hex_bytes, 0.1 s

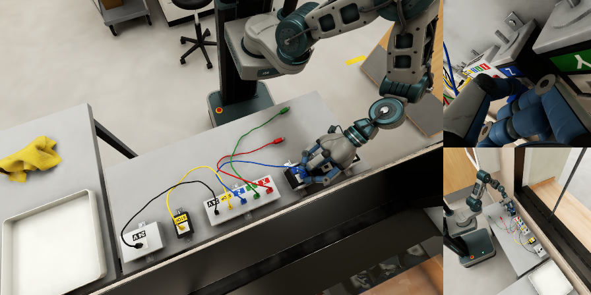R 237 638 174, -62 68 -38, 46 -8 -89, 8, tips 0 -5 157, -17 0 122, 0 21 159, 23 0 93. Base. Camera 717, -4 92 38, 100 4 0

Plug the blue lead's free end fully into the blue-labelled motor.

8017FB804800800800FFF800800800800800800800800800800800800800800800
